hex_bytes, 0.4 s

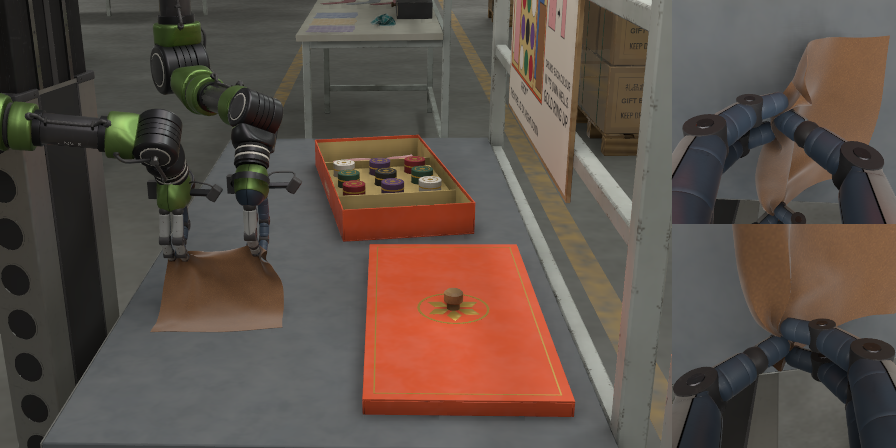R -288 591 1495, 0 100 -2, -10 -2 -100, 0, tips 0 -5 142, 12 6 144, -12 7 144. L -151 579 1484, 1 100 1, -9 1 -100, 0, tips 0 2 144, 12 -6 147, -12 -12 143. Base. Camera 1480, -1 34 94, 100 2 0

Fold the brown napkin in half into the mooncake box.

7EA7EB7B280D807800FFF8008008008008008008008008008007EE7F7800800800FFF800800800800800800800800800800800800
